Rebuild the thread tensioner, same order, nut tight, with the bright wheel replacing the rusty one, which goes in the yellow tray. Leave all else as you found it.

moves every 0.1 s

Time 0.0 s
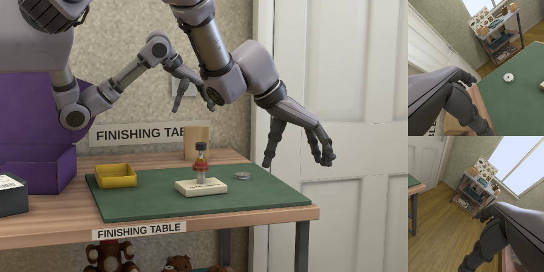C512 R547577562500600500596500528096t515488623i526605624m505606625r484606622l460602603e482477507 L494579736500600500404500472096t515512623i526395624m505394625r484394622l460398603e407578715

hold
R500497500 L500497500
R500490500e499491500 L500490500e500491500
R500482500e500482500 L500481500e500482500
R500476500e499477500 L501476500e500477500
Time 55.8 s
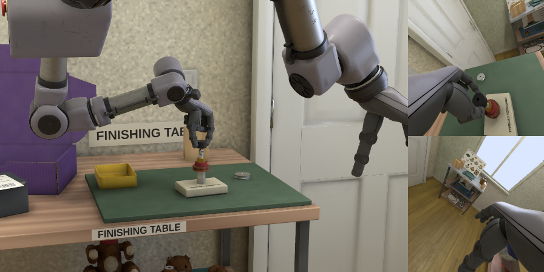C512 R576564499500600500596500527096t515488623i526605624m505606625r484606622l460602603e511464443 L500593680502600501445502416013t514474624i522436626m505456565r488458557l473461553e411570634

L500500497501442501500m500499498r500499499l500499498
L501500497501443501500
L502500497500444501500
L502498497500455501500
L502495498500478501500
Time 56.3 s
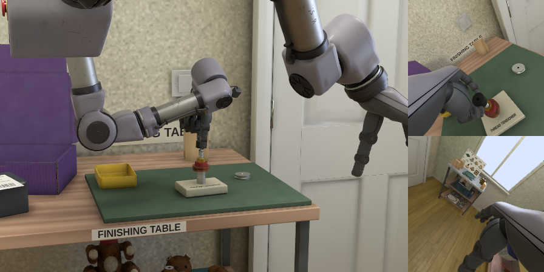C512 R576564499500600500596500527096t515488623i526605624m505606625r484606622l460602603e511464443 L500593679500600502538502408013t514474624i522435626m505455563r488457556l472460551e440572621

L501495499500494501500
hold
Lt502492499i499511497l500499500
Lt502495500i499507498
Lt502496500i499506498m500500502r500500502l500500501
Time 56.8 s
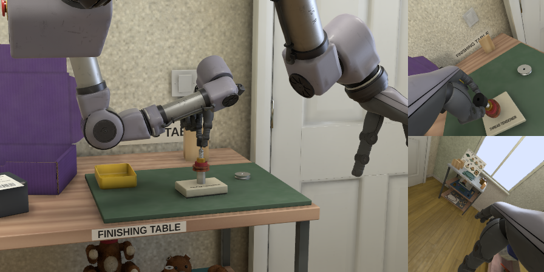C512 R576564499500600500596500527096t515488623i526605624m505606625r484606622l460602603e511464443 L500592679499600502543502410015t515475624i522436626m505455563r488457556l472460551e442572622

Lt502494499r500501502l500501502
Lm500501503r500501503
Lt501493499l500501502
hold
hold
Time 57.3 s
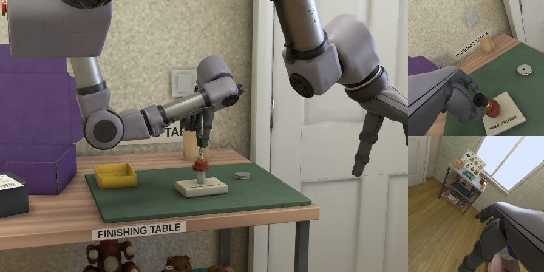C512 R576564499500600500596500527096t515488623i526605624m505606625r484606622l460602603e511464443 L500592679499600502543502410015t516476625i522436625m505456566r488458559l473461553e442572622

L498493500
L496488500500501500500t500493498
L490493501500506500500i499507498r500500499l500500499
L482504501500512500500
L474519502500516500500m500499499
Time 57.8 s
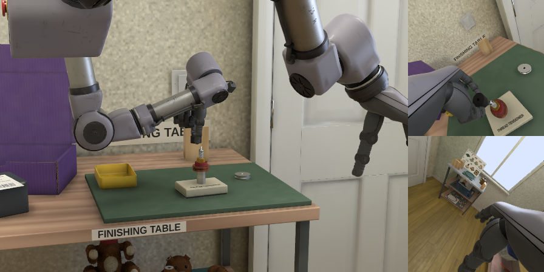C512 R576564499500600500596500527096t515488623i526605624m505606625r484606622l460602603e511464443 L494591679499600502532502405014t515475624i522436625m505456566r488458558l473461553e437573622

L471530503500518500500
L470538503500519499500t501492499
L470542503500519499500
L470542502501518499500t502491498i499509497m500500499r500499499l500499499
L471541502501518500500t502490498i499510497
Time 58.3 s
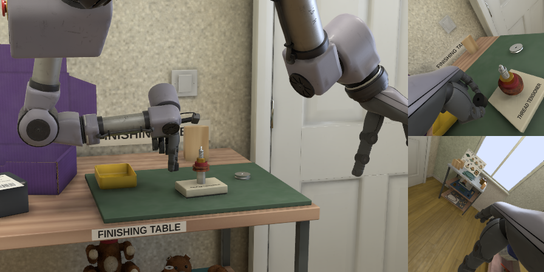C512 R576564499500600500596500527096t515488623i526605624m505606625r484606622l460602603e511464443 L480609681500600503502503400014t515475624i522436625m505455565r488458558l472461552e405570624

L475537502500515500500t502488497i499512496m500500498r500499498l500499499
L483530502500510499500t502486497i499513496
L492522501500505499500t502485496i499514495l500500499
L497514500
L500506500t503488497i499512496
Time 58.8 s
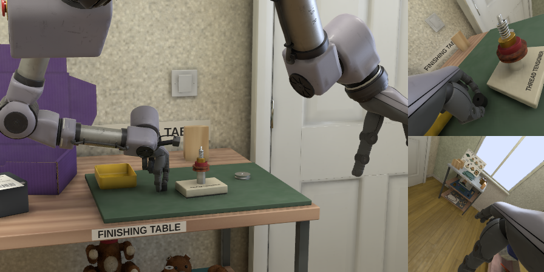C512 R576564499500600500596500527096t515488623i526605624m505606625r484606622l460602603e511464443 L472624681501600502485503401014t514474624i522436625m505455563r488457556l472460551e392566625

L500502500t502493499i499508498
Lt502494499i499506499r500500501
Lm500500501l500500501
Lm500500502
Lr500501501
hold
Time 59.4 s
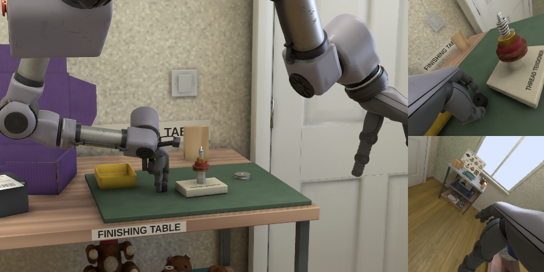C512 R576564499500600500596500527096t515488623i526605624m505606625r484606622l460602603e511464443 L472624681501600503485503401015t515475624i522436626m505455565r488458557l472460552e393566625

hold
Lt501497499i500503499
Lt500501500i500501500r500499500
L500500500500499500500i500499500
L500500500500498500500
Lt500501500i500499500
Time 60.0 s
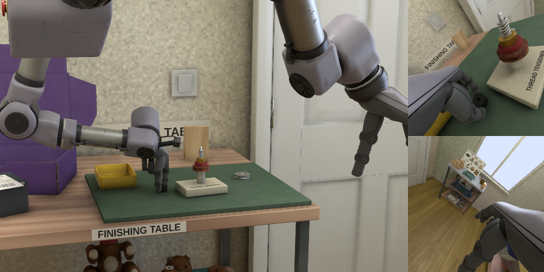C512 R576564499500600500596500527096t515488623i526605624m505606625r484606622l460602603e511464443 L472624681501600503487503401017t515477624i522434626m505455565r488457557l472460552e393566625

L500499500500499500500i500499500
L500493500500500500500t500505500i500495500
L501485500500502500500t500506500i501491500m500501504r500502504l500501504
L504479500500505500500i501493500m500501507r500501505
L509475500500508500500t500501500m500501507r500501505l500501505
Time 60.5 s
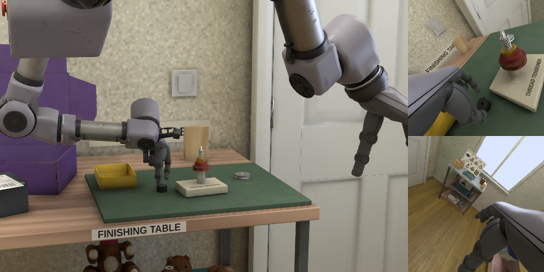C512 R576564499500600500596500527096t515488623i526605624m505606625r484606622l460602603e511464443 L474617681501600503482503402026t515483624i523426626m505456570r488459561l473461555e392565626

L518473499500512500500m500500505r500501505l500501504
L525472499500516500500l500501503
L528472499500518500500l500501502
L529472499500518500500m500500501
L529472498500519500500
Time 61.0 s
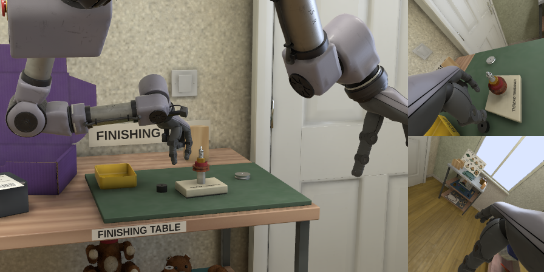C512 R576564499500600500596500527096t515488623i526605624m505606625r484606622l460602603e511464443 L487603680502600502454503411026t515482624i523426626m505456574r489460566l473462559e396566633

L529473498500519500500
L527476498500517500500
L523480499500514500500
L516486499499511500500
L510490500499507500500
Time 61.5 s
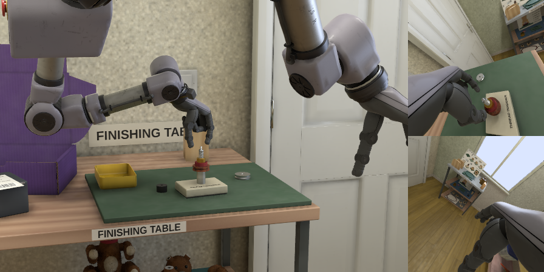C512 R576564499500600500596500527096t515488623i526605624m505606625r484606622l460602603e511464443 L499592680502600502432502427026t515482624i523426626m505456574r489460566l473462559e405567640

L505495500
L502499499500501499500
hold
L500500500
hold
hold
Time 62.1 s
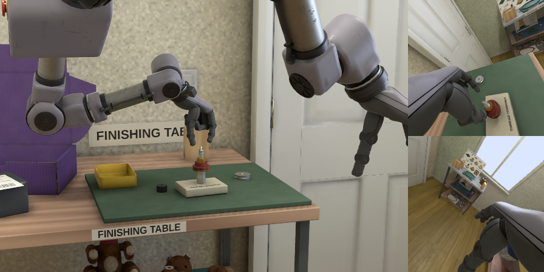C512 R576564499500600500596500527096t515488623i526605624m505606625r484606622l460602603e511464443 L500591679502600502431503428026t515482624i523426626m505456574r489460566l473462559e405566642

hold
L501505500500500501500t500496500i500505500
L501511501t500495500i499506500
L501516501t500495500i499506500
L500519501t500496500i499507500
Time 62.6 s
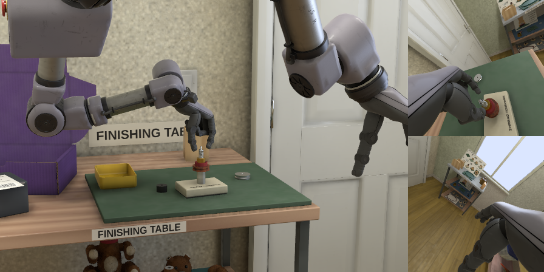C512 R576564499500600500596500527096t515488623i526605624m505606625r484606622l460602603e511464443 L500595680501600501431502428019t515477624i522431626m505456574r489460566l473462559e406567640

L500516500t500496500i499507500
L500510500t500496500i499507500
L500504500t500495500i499507500
Lt500495500i499507500
Lt500495500i499507499
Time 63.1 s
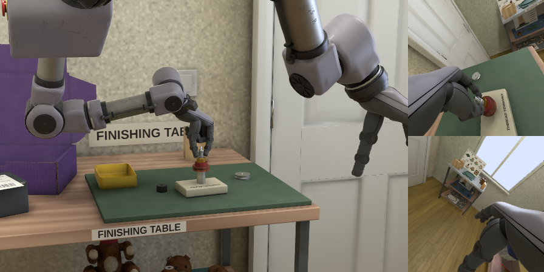C512 R576564499500600500596500527096t515488623i526605624m505606625r484606622l460602603e511464443 L500600680502600502431502428006t515470625i521443626m505456574r489460566l473462559e406568637

L500500500t500495500i499508499
Lt500495500i500505500
Lt500497499i500504498
Lt501493497i499508496m500500498r500500498l500500498
L500500500m500500497r500500497
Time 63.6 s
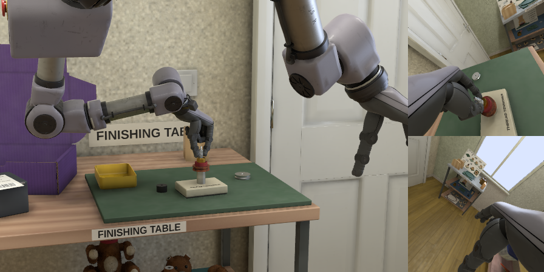C512 R576564499500600500596500527096t515488623i526605624m505606625r484606622l460602603e511464443 L500600680502600502431502428002t515468624i521446626m505456573r489460565l473462558e406568637

L500494500t501491498i499509497m500500497l500500497
L500486500m500500497r500500497
L500480500m500500497r500500497l500500498
L499478501t502492498m500500497l500500498
L497482505500501500500m500500497r500499497l500500498
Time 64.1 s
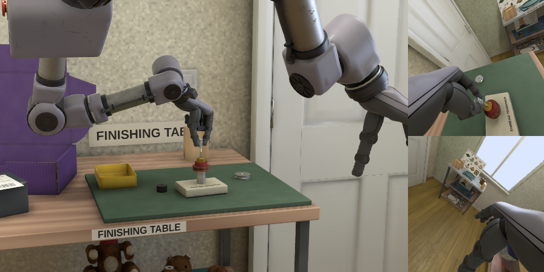C512 R576564499500600500596500527096t515488623i526605624m505606625r484606622l460602603e511464443 L500592680502600502431502428001t514467624i521446626m505456569r489460560l473462555e406567641

L495491511500503500500
L492511517500505501500t503492498i499509497m500500497r500499498l500499498
L489530521500506500500
L488541522500506500500
L488544522500506500500
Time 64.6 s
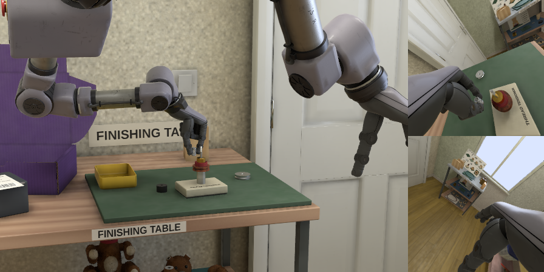C512 R576564499500600500596500527096t515488623i526605624m505606625r484606622l460602603e511464443 L496600689501600502425502434002t515468624i521446626m505456565r488458558l473462553e397558654

L489544522500506499500i499510496m500499499r500499499l500499499
L488542521500505499500
L490537516501504500500
L495529510501503500500
L498519505
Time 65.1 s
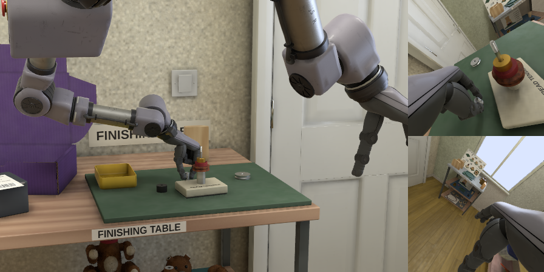C512 R576564499500600500596500527096t515488623i526605624m505606625r484606622l460602603e511464443 L491622698501600502419502441002t515468624i521446626m505455564r488458557l472461552e395557654

L499513502
hold
hold
hold
L500500500
hold
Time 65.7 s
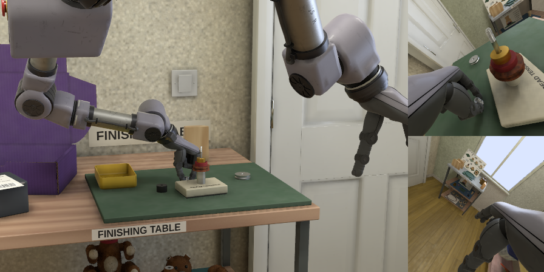C512 R576564499500600500596500527096t515488623i526605624m505606625r484606622l460602603e511464443 L491624698501600502419502441002t515468624i521446626m505455564r488458557l472461552e396559653

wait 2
Lt501496499i499504498
L500500501500499500500t501500500i500501500
L500500501500498500500t500501500i500499500
L500500500
L500500499500499500500t500501500i500499500
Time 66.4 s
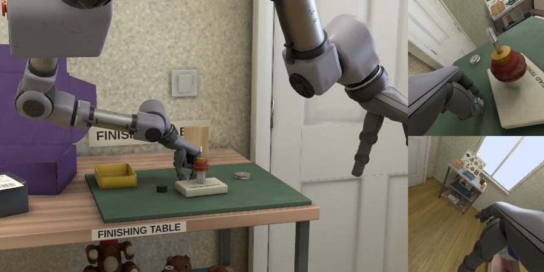C512 R576564499500600500596500527096t515488623i526605624m505606625r484606622l460602603e511464443 L491624699501600502420502440005t515470625i521444626m505455564r488458557l472461552e397559652

L500500500500498500500t500501500i500499500
Lt500505500i500495500m500500501
L500499500t500507500i501490500m500501505r500502504l500501504
L500494500t500509500i501488500m500500506r500501505l500502505
L500487500500501500500t501505500m500500506r500501505l500502505
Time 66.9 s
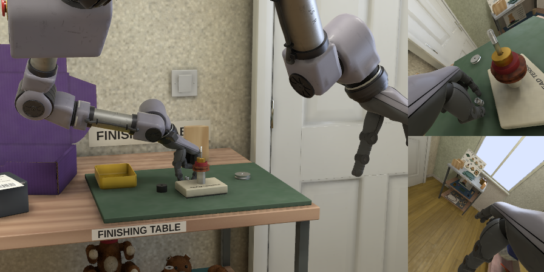C512 R576564499500600500596500527096t515488623i526605624m505606625r484606622l460602603e511464443 L491623699501600502421502438016t514477625i522435626m505456568r488459560l473462555e397559652

L501479499500503500500t500501500m500500505r500501505l500501504
L502474495500503500500m500501504r500501504
L506469487t500498500
L510466480l500500501
L514463475r500500501
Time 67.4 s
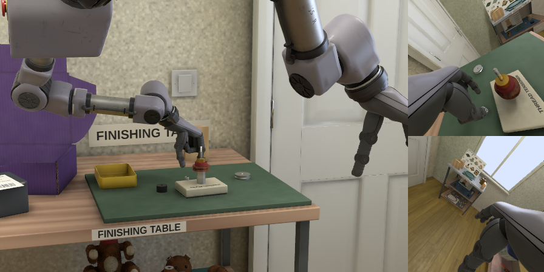C512 R576564499500600500596500527096t515488623i526605624m505606625r484606622l460602603e511464443 L493609694502600502420503441018t515477625i522431626m505457574r489460565l473463559e393554657

L514463473
L514467474
L512472477
L509480483
L505487489
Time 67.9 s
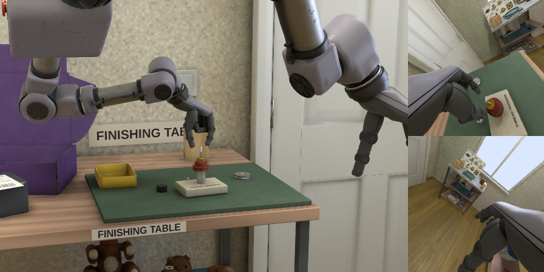C512 R576564499500600500596500527096t515488623i526605624m505606625r484606622l460602603e511464443 L499593681502600502420503441018t515477625i522431626m505457574r489460566l473463559e400561650

L503494495
L501498499
hold
hold
hold
hold
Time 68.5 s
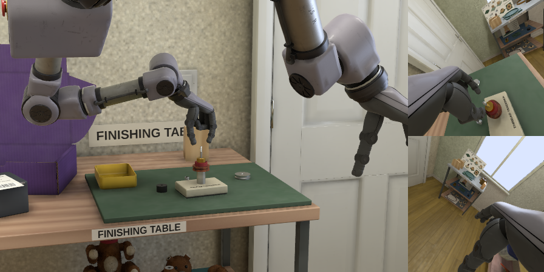C512 R576564499500600500596500527096t515488623i526605624m505606625r484606622l460602603e511464443 L500591680502600502420503441018t515477625i522431626m505457574r489460566l473463559e401562649

hold
L500508499499501500500
L501516499
L500523499
L500526500500500499500
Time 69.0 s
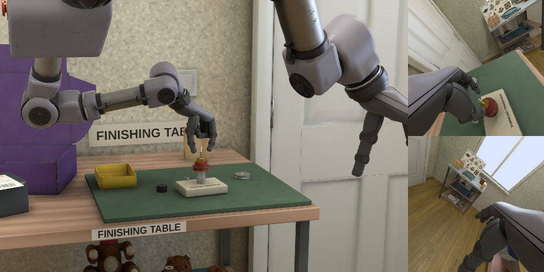C512 R576564499500600500596500527096t515488623i526605624m505606625r484606622l460602603e511464443 L500598680502600501419502441018t515477625i522431626m505457574r489460566l473463559e401563646

L500522500
L500514500
L500506500
hold
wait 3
Lt500497500i499504500
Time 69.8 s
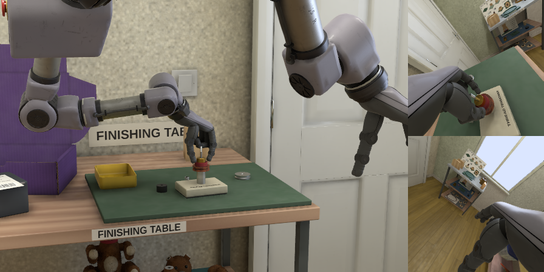C512 R576564499500600500596500527096t515488623i526605624m505606625r484606622l460602603e511464443 L500604680502600501419503441018t515477625i522431626m505457574r489460566l473463559e401565643

Lt500494500i499507500
Li499508500
Lt500494500i499508499
Lt500498499i499505498
Lt501493498i499508497m500500499r500500499l500500499
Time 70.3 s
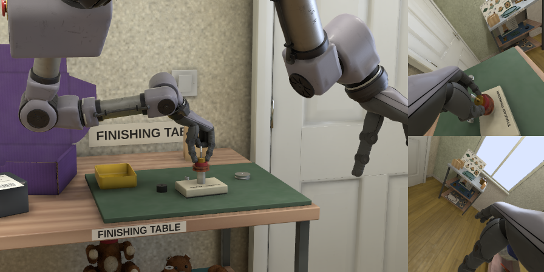C512 R576564499500600500596500527096t515488623i526605624m505606625r484606622l460602603e511464443 L500604680502600501419503441010t514473625i522438627m505457574r489460566l473463559e401565643

L500499500t501491497i499508497m500500497r500500497l500500497
L500493500
L500487500t502492498m500500497r500500497
L500481501m500500497r500500497l500500498
L500476500i499508498m500500497l500500498
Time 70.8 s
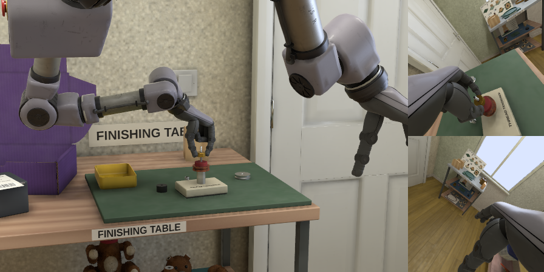C512 R576564499500600500596500527096t515488623i526605624m505606625r484606622l460602603e511464443 L500599680502600501419503441009t514472624i522438626m505457570r489460562l473463556e401564645

L501474500m500500497r500500497l500500498
L504477499
L513489495500497500500m500500497r500499498l500499498
L523504490500495500500
L528521486500494500500
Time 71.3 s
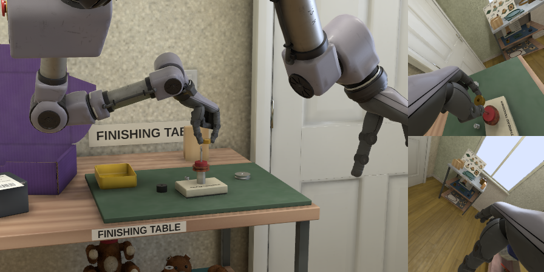C512 R576564499500600500596500527096t515488623i526605624m505606625r484606622l460602603e511464443 L506591678503600501421503438009t514472624i522438626m505457565r488459559l473462553e409567642

L528533487500495501500m500499499r500499499l500499499
L527541486500495501500
L526542487500495500500
L525542488501495500500
L523539490501495499500
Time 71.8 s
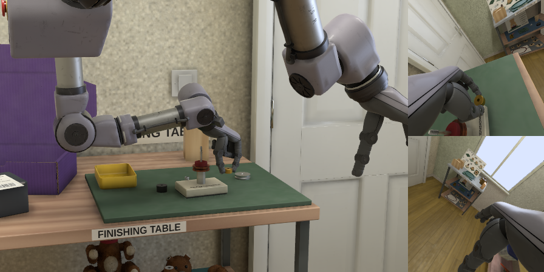C512 R576564499500600500596500527096t515488623i526605624m505606625r484606622l460602603e511464443 L518609671501600501427502432010t514472624i522438626m505456564r488458558l473461552e428574620

L518534491500496499500
L511528494
L505519498
L502512500
L500506501500499500500
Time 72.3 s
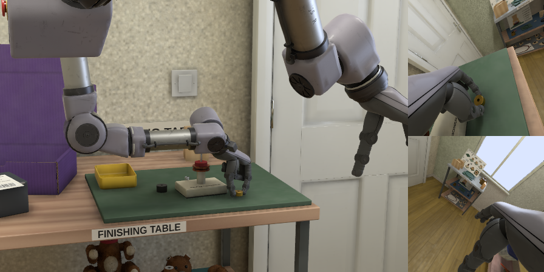C512 R576564499500600500596500527096t515488623i526605624m505606625r484606622l460602603e511464443 L525624668502600501430502429010t514472624i522438626m505456564r488458558l473461552e433573616

hold
hold
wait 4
Lt501496500i500504499
L500501500501499500500t499500500i500501500
Lt500501500i500499500
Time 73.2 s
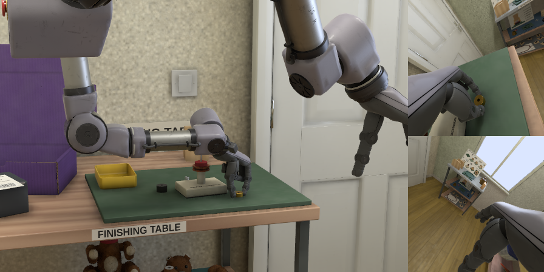C512 R576564499500600500596500527096t515488623i526605624m505606625r484606622l460602603e511464443 L525625668502600502431502428011t515472625i522438626m505456564r488458558l473461552e434573616

L500501499500498500500
Lt500501500i500499500
L500500500t500502500i500499500
L499494500t501506500i501495500
L499486500t501511500i501489499m500501505r500501504l500501503
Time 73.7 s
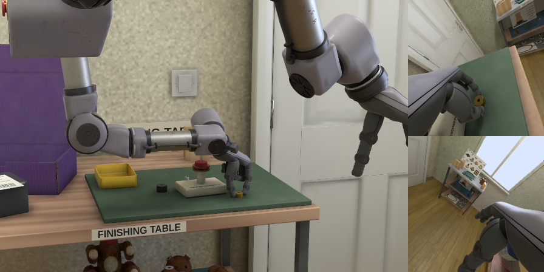C512 R576564499500600500596500527096t515488623i526605624m505606625r484606622l460602603e511464443 L525624668502600502432502427014t514475624i522435626m505456564r488458558l473461552e434573616

L495478502500499500500i501490499m500501507r500501505l500501505
L490473505500495500500t500504500i500494499m500501507r500501506
L482469508500489500500t500499500m500500505r500501504l500500504
L477468510500484500500r500501503
L474469511500482500500
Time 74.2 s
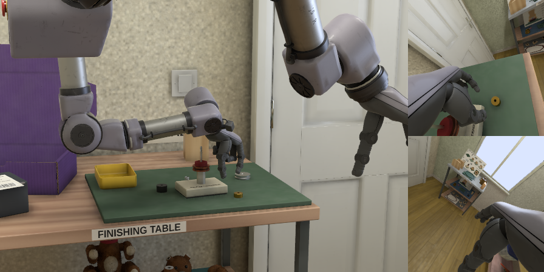C512 R576564499500600500596500527096t515488623i526605624m505606625r484606622l460602603e511464443 L518610671502600502443503418025t515481624i523426625m505457573r489460565l473462558e430574616

L473469512500482500500m500500501r500500501l500500501
L474473512500482501500
L474476511500482501500
L477479510500483501500
L479482509500485501500
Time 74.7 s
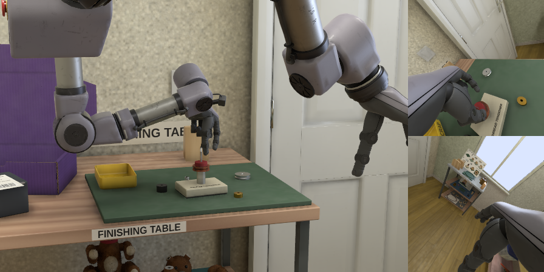C512 R576564499500600500596500527096t515488623i526605624m505606625r484606622l460602603e511464443 L505595677501600502473502404024t515481624i523426625m505457574r489460566l473462559e426574621

L485486507500489500500
L490491505500493500500
hold
L499499501
hold
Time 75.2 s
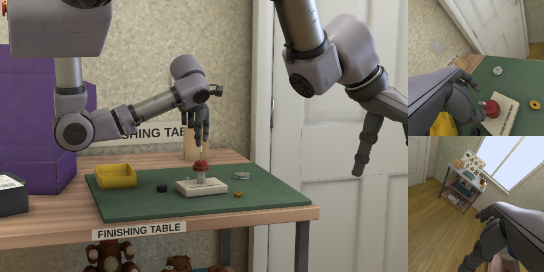C512 R576564499500600500596500527096t515488623i526605624m505606625r484606622l460602603e511464443 L500591679501600502484502401024t515481624i523426625m505457574r489460566l473462559e425573624

hold
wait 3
L500506500500499501500
L499512501
L499519500
L499524500
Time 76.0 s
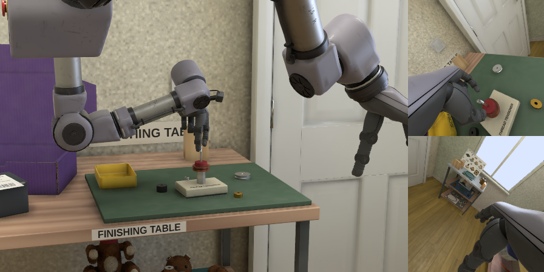C512 R576564499500600500596500527096t515488623i526605624m505606625r484606622l460602603e511464443 L500595680500600502485502401024t515481624i523426625m505457574r489460566l473462559e424573623

L500525499
L500522500
L500517500
L500511500
hold
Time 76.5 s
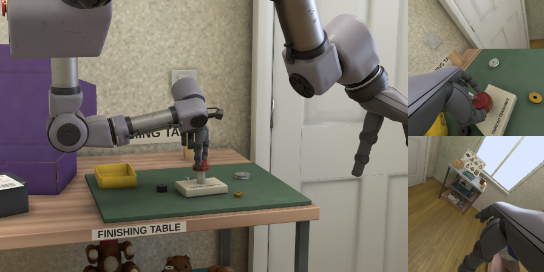C512 R576564499500600500596500527096t515488623i526605624m505606625r484606622l460602603e511464443 L500606679500600502485502401024t515481624i523426625m505457574r489460566l473462559e422573621

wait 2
L500500500
Lt500499500
Lt500496500i500504500
hold
Lt500499500
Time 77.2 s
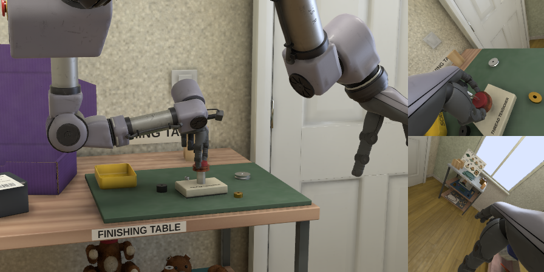C512 R576564499500600500596500527096t515488623i526605624m505606625r484606622l460602603e511464443 L500606679500600502485502401021t515479624i523429625m505457574r489460566l473462559e422573621

Lt500501500i500503500
Li500504500
hold
Li499504500
hold
Lt500496500i500501500
Lt501492499i500505499m500500498r500500498l500500498
Lm500500497r500500497
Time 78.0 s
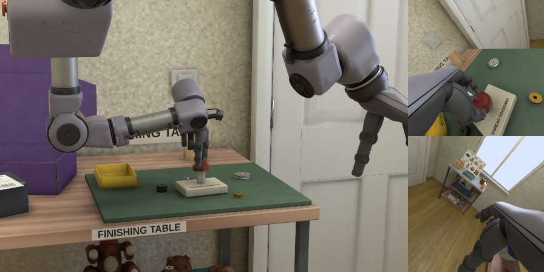C512 R576564499500600500596500527096t515488623i526605624m505606625r484606622l460602603e511464443 L500606679500600502485502401019t515478624i522433626m505457574r489460565l473462559e422573621

L500500500t501492499i500507498m500500497l500500497
L500494500i499508498m500500497r500500497
L500486500m500500497r500500497l500500498
L500478500m500500497l500500498
L500474500m500500497r500500497l500500498
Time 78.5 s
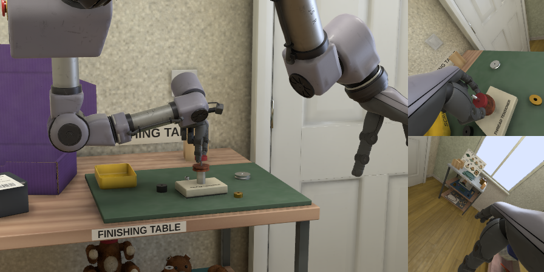C512 R576564499500600500596500527096t515488623i526605624m505606625r484606622l460602603e511464443 L500601679500600502485502401017t515477624i522433625m505457569r489460561l473462555e423573622

L500473500
L501474501500499500500m500500497r500499498l500499498
L503481507500493500500
L507491515500486500500
L512508524500479501500m500499499r500499499l500499499
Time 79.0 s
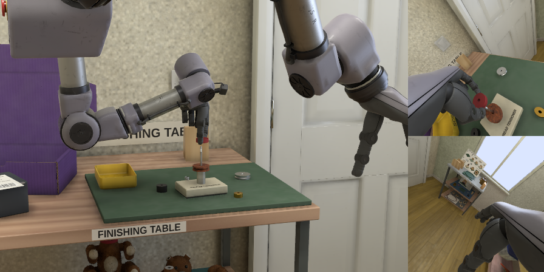C512 R576564499500600500596500527096t515488623i526605624m505606625r484606622l460602603e511464443 L501590683500600502495502400017t515477624i522433625m505457565r488459558l473461553e430573626

L514523529500473501500
L514536531501472500500
L513543529501474500500
L511546525500476500500
L512546525500477500500
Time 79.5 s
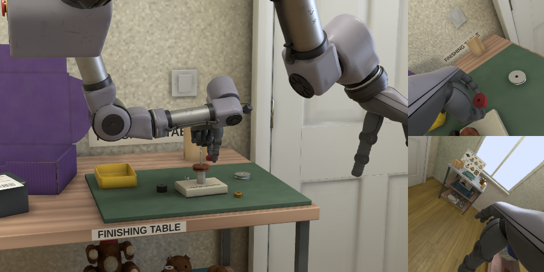C512 R576564499500600500596500527096t515488623i526605624m505606625r484606622l460602603e511464443 L507607696498600502537502407017t515477624i522433625m505456564r488458557l472460552e447569635

L509540520501482500500
L506532514501487500500
L502523506
L501515502500498499500
L500508499
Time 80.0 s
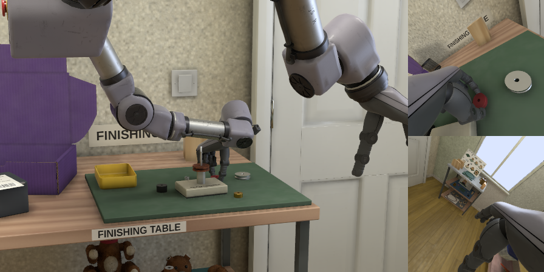C512 R576564499500600500596500527096t515488623i526605624m505606625r484606622l460602603e511464443 L511624704498600502559503419017t515477624i522433625m505456564r488458557l472460552e458564639

hold
hold
hold
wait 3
Lt501497499i500503499
L500501500500499501500t499500500i500501500
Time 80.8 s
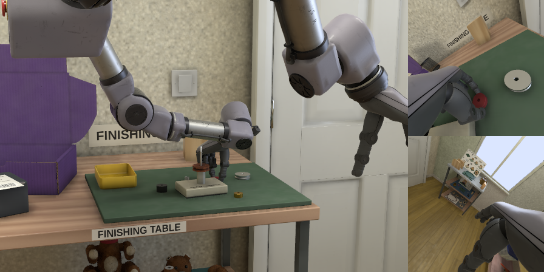C512 R576564499500600500596500527096t515488623i526605624m505606625r484606622l460602603e511464443 L511625704498600502559502419018t515477624i522433625m505456564r488458557l472460552e458564639

Lt500501500i500499500
L500500500500498500500t500501500
Lt500502500i500499500
L500499500500499500500t500502500
L500493500500500500500t500506500i500495500
